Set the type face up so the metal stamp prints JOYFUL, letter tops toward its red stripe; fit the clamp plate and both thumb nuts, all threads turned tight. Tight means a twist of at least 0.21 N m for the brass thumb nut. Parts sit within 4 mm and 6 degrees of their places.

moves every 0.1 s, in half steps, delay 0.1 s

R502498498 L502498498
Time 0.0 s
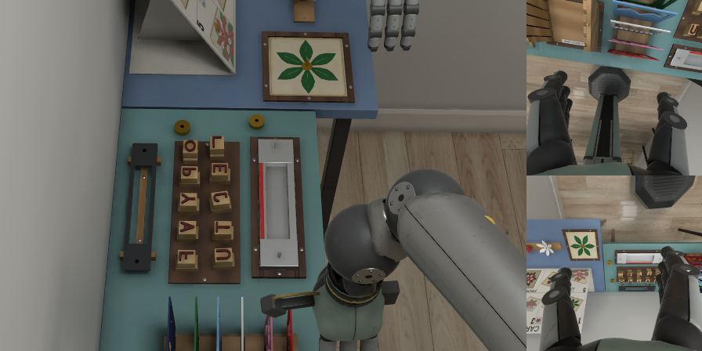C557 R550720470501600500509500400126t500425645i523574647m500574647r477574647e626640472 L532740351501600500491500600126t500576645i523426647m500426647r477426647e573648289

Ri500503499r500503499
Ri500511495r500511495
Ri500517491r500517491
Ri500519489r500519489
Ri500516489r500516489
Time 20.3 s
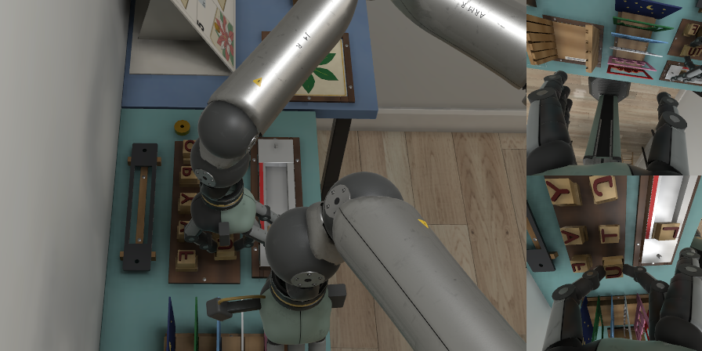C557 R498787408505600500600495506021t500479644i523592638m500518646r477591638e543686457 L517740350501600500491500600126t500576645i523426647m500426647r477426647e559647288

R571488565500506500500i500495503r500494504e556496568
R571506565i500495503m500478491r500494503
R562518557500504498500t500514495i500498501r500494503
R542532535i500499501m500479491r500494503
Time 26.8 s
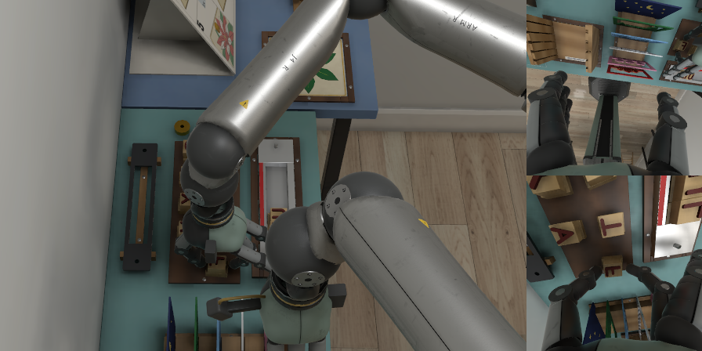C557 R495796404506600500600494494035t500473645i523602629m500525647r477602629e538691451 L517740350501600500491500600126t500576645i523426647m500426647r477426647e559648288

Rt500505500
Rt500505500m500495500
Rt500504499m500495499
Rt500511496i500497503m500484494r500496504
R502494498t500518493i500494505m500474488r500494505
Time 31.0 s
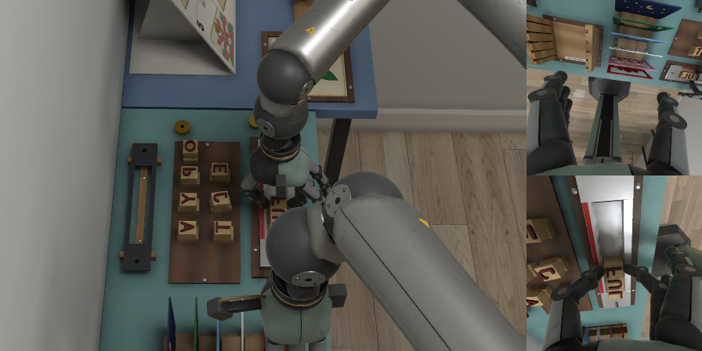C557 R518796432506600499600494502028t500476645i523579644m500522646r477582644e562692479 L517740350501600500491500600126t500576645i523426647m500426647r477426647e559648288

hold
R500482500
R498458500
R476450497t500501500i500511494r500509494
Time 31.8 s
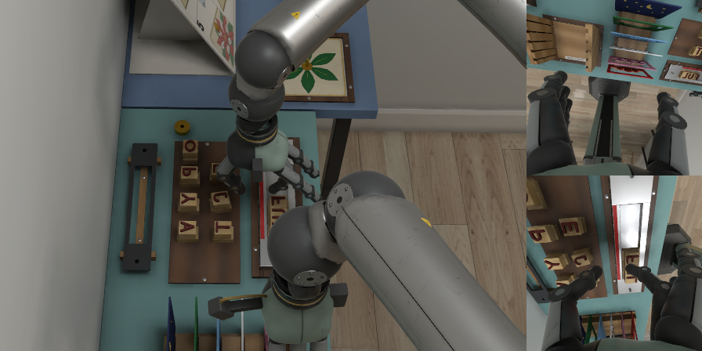C557 R506786432506600499600494502034t500473645i523593637m500525646r477594637e557687474 L518740350501600500491500600126t500576645i523426647m500426647r477426647e559648288

R405500498502500502500
R423504499i500503497r500504497
R447514498i500503497r500504496
R474514499i500504497r500504496
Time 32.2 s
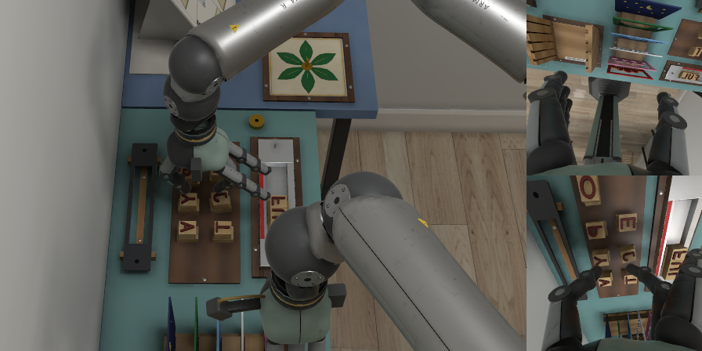C557 R486787432506600500600494501034t500473645i523600632m500525646r477598633e545687461 L517740350501600500491500600126t500576645i523426647m500426647r477426647e559647288

R492506500i500503497
hold
hold
R502498498
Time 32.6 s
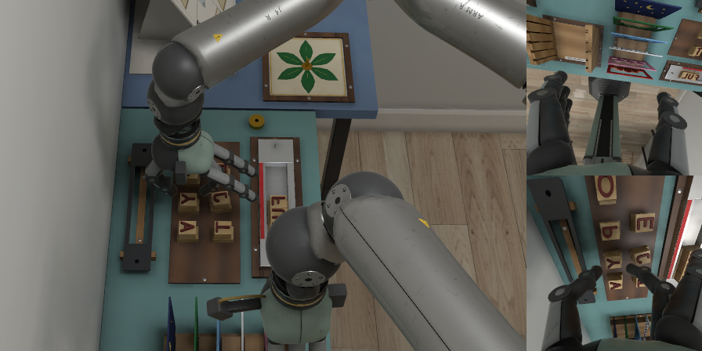C557 R482789432505600500600495501034t500473645i523602630m500525646r477602630e543689458 L517740350501600500491500600126t500576645i523426647m500426647r477426647e559647288

R498508498
R498520498
R500526498
R502524498500498500500
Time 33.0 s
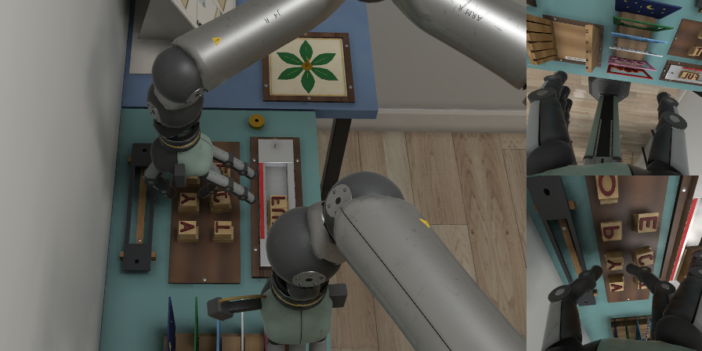C557 R481791432505600500600495501034t500473645i523602629m500525646r477602629e542690457 L517740350501600500491500600126t500576645i523426647m500426647r477426647e559647288

R502516498
R502508498t500501500m500499500
R502502498t500504500m500495500
hold
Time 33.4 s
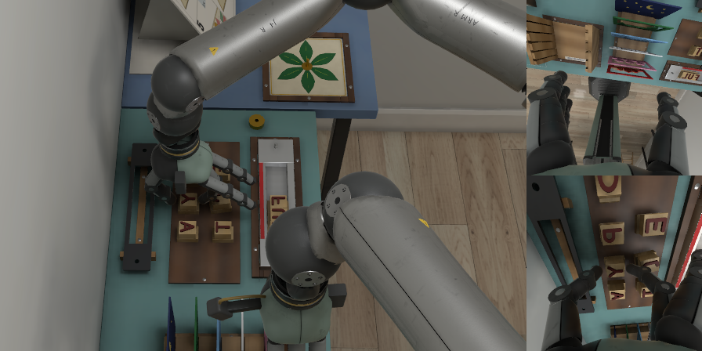C557 R481796432505600500600495502034t500473645i523602629m500525646r477602629e541692456 L517740350501600500491500600126t500576645i523426647m500426647r477426647e559647288

Rt500504500m500495500
Rt500504500m500496500
Rt500501500m500497499
Rt500510497i500496503m500483494r500497503
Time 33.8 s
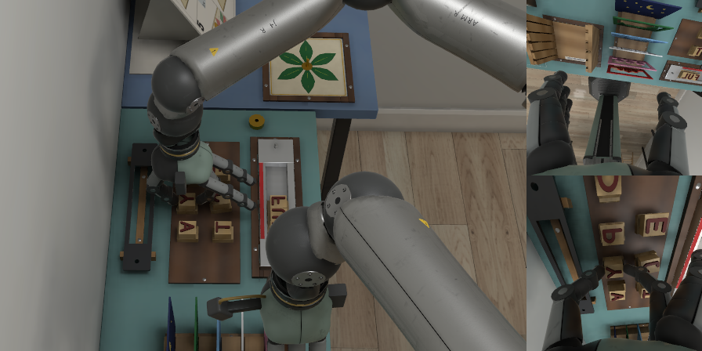C557 R481796432505600500600495502025t500478645i523602629m500520647r477602629e541693456 L517740350501600500491500600126t500576645i523426647m500426647r477426647e559647288

Rt500518493i500494505m500471487r500495504
R502492498t500521491i500494505m500470485r500494505
R502466498t500520492i500494505m500473487r500494505e499480494
R510442500t500518493i500494505m500475489r500494505e507466503
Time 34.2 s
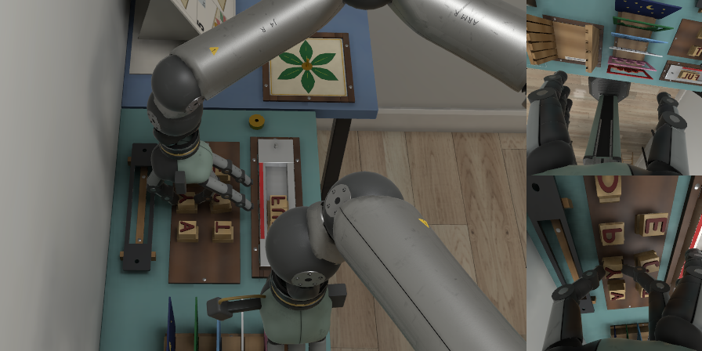C557 R481795432505600500600495502021t500479644i523597634m500517646r477597633e542692456 L517740350501600500491500600126t500576645i523426647m500426647r477426647e559647288

R546440507t500517494i500493505m500476490r500493505
R583454514t500516494i500493504m500477490r500493504
R602476520t500515495i500493504m500478491r500493504
R612492522i500493504m500479491r500493504
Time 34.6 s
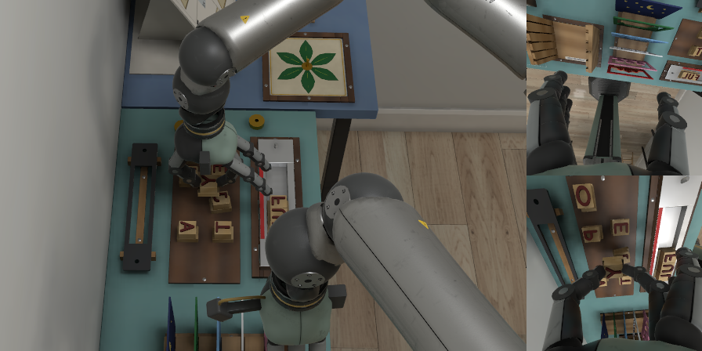C557 R493784434505600500600495502021t500479644i523588640m500518646r477589639e549686465 L517740350501600500491500600126t500576645i523426647m500426647r477426647e559647288

R612506520t500514495i500493504r500493504
R601514516i500493504m500480492r500493504e561514553
R569532511t500513495r500494503
R534542505i500497501m500481492
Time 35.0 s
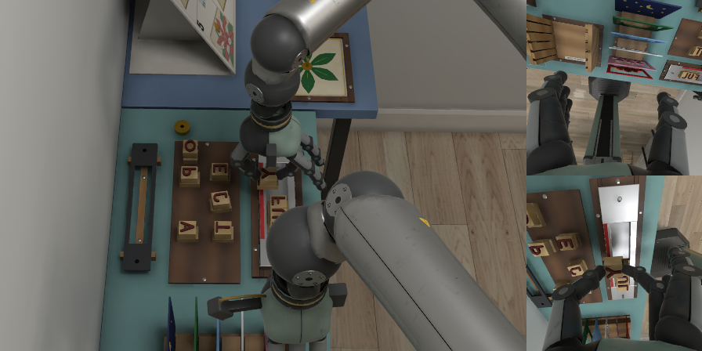C557 R515786439504600500600496502021t500479644i523581644m500518646r477581644e565688481 L518740350501600500491500600126t500576645i523426647m500426647r477426647e559648288

R514530501t500513496
Ri500499500
Rm500481493r500499500
hold
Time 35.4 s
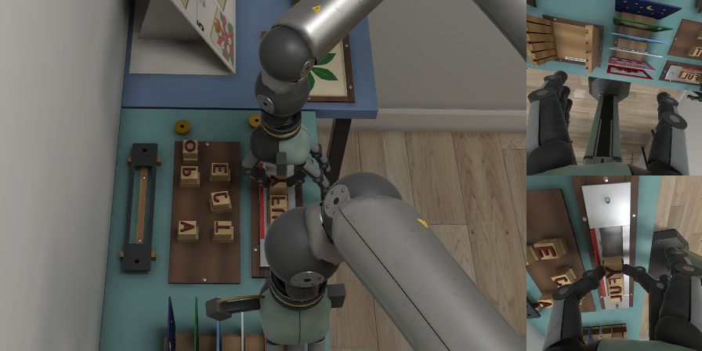C557 R518791439505600500600495502022t500479644i523578645m500518646r477578645e567691482 L517740350501600500491500600126t500576645i523426647m500426647r477426647e559648288

hold
Rt500512496m500483493
R501500496500502502500t500511497m500484494
R502502492
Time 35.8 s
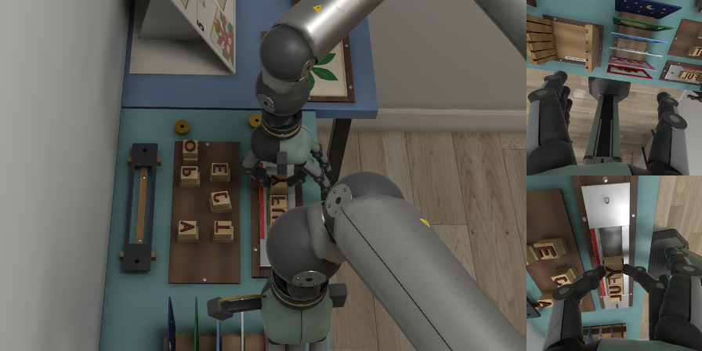C557 R518791439505600500600495502022t500479644i523578645m500518646r477577645e567691482 L517740350501600500491500600126t500576645i523426647m500426647r477426647e559648288

R503504493500502502500t500510496m500485494
R503506494t500510497
R503508496t500509497m500486495
R502508498m500487495
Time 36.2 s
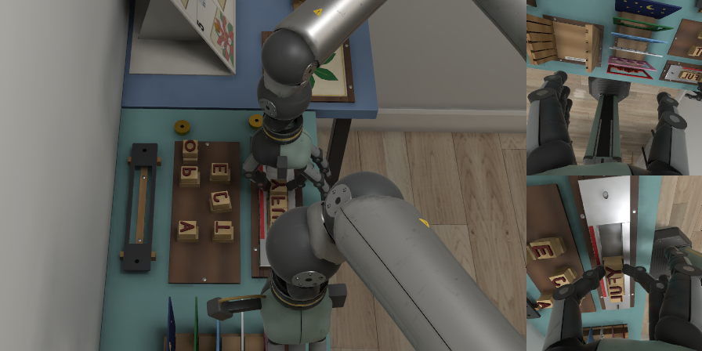C557 R518793438504600499600496501022t500479645i523578645m500518646r477577645e567691482 L517740350501600500491500600126t500576645i523426647m500426647r477426647e559648288

R502508498
R503510496
hold
hold
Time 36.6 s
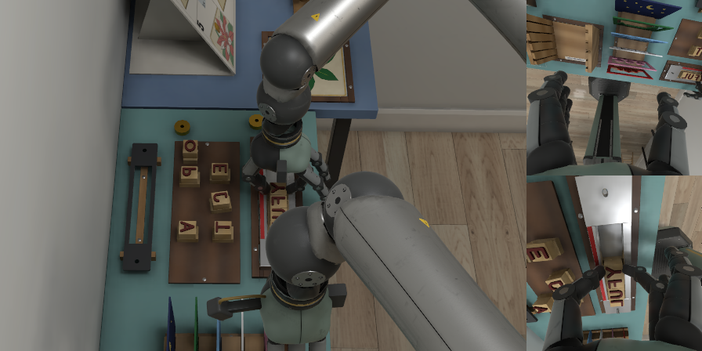C557 R518795438504600499600496501022t500479645i523578645m500518646r477577645e566692482 L517740350501600500491500600126t500576645i523426647m500426647r477426647e559648288

R502498498
hold
Rm500488496
Rt500504499m500495499
Rt500499500m500501500
hold
Rt500499500
Rt500499500m500501500
Rt500498500m500502500
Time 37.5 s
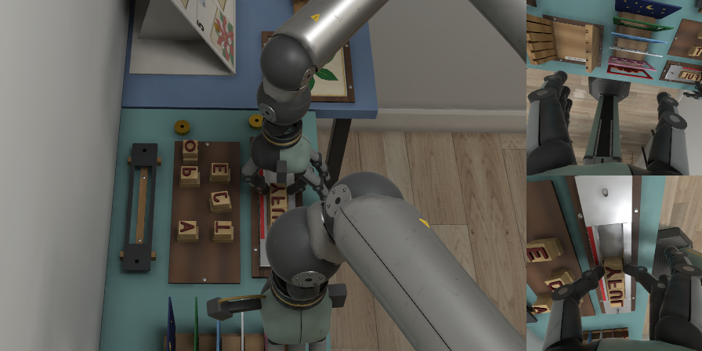C557 R518795438504600499600496501026t500477645i523578645m500520647r477577645e566692482 L517740350501600500491500600126t500576645i523426647m500426647r477426647e559648288

Rt500495500m500504500
hold
Rt500498500i500510495m500503500r500510495
R502496498i500516491m500502500r500514492
R498474502500502502500i500516490r500514492
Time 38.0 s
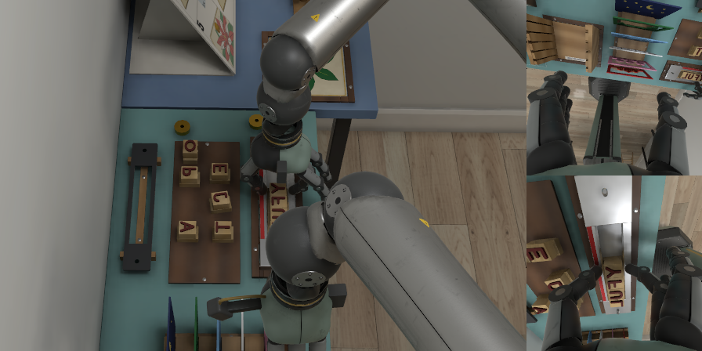C557 R518795438504600499600496501034t500473645i523583643m500524647r477582643e566692482 L517740350501600500491500600126t500576645i523426647m500426647r477426647e559648288

R489448506500508502500i500514490m500501500r500513492
R464448517500536500500i500510493r500510493
R439468533500568498500i500507495r500508493e477484481
R430486537500586498500r500505495
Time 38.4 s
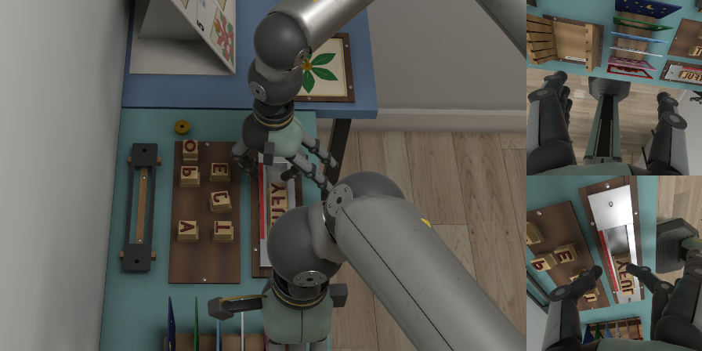C557 R512787441503600498598496481035t500473645i523600631m500525647r477598633e567690482 L518740350501600500491500600126t500576645i523426647m500426647r477426647e559648288

R432494536500590500500i500501499r500504497
R439496531500590500500
R443496532500592500500
R441496531500590502500i500502498
